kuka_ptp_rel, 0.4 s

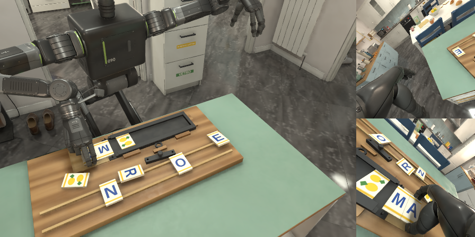R joints 127 76 -122 132 -124 70 -108, 436 -317 883, 0 -3 -100, 98 -18 1, 71, tips 14 3 124, 23 88 125, 6 89 125, -10 43 56, -22 42 51. L joints 129 70 -77 101 90 -98 30, 448 376 1152, 0 0 -100, -100 0 0, 96, tips 15 12 123, 21 -106 124, 4 -106 125, -13 -107 122, -28 -104 102. Torso joints 205. Base. Camera 1032 -425 1532, -57 47 -67, 62 78 2

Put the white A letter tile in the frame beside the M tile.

R: PTP_REL {A1 -1.96, A2 -6.21, A3 1.45, A4 0.35, A5 -0.41, A6 1.62, A7 6.49}
R: GRIP(55.7)
R: SET_thumb({thumb_x 1.7, thumb_y 0.1, thumb_z -0.1})
